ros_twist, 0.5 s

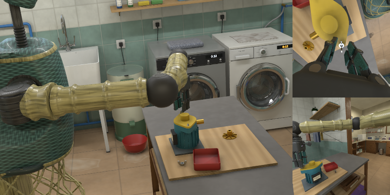R 663 214 186, 0 0 -100, -82 58 0, 32. Camera 630 -1585 934, -7 93 -36, 100 4 -9

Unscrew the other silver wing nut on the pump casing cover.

twist: {linear: {x: -0.001, y: 0.000, z: 0.010}, angular: {x: 0.00, y: 0.01, z: -1.89}}
gripper: {position: 0.032}
